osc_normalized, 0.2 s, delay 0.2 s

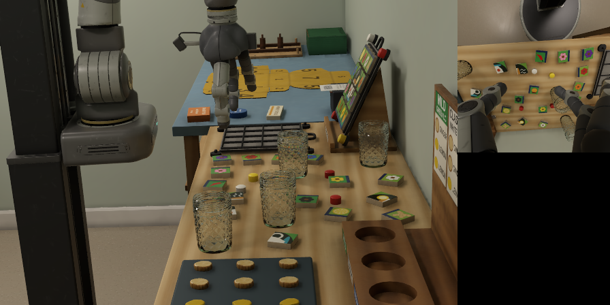R 346 -243 189, 2 3 -100, 20 98 3, 95, tips 0 -66 176, 30 125 157, 0 52 178, -30 125 157. Base. Camera 325 -1764 563, 1 96 -30, 100 -3 -6

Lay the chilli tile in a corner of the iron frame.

[-0.053, 0.068, -0.270, 0.011, 0.004, -0.024, 0.13, 0.000, 0.037, -0.003, 0.000, 0.000, 0.000, 0.000, -0.012, -0.021, 0.000, 0.000, 0.000, 0.000, 0.000, 0.000]
